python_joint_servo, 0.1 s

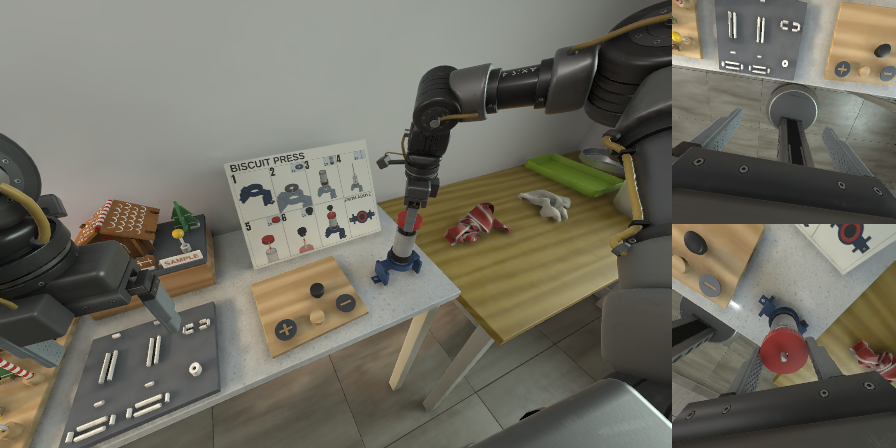R joints 127 37 -133 98 -68 26 -92, 537 -354 1049, 0 0 -100, 83 -55 0, 59. L joints 142 29 -105 137 -62 39 -158, 343 174 1153, 0 0 -100, 0 -100 0, 110. Torso joints 733. Base. Camera 131 -27 1439, 73 -24 -64, -31 -95 0
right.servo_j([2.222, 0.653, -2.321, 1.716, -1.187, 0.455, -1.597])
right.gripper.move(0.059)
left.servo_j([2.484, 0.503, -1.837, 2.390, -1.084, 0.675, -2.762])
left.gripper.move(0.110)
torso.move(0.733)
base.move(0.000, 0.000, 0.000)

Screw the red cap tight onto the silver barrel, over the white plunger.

right.servo_j([2.212, 0.655, -2.321, 1.719, -1.181, 0.444, -1.594])
right.gripper.move(0.055)
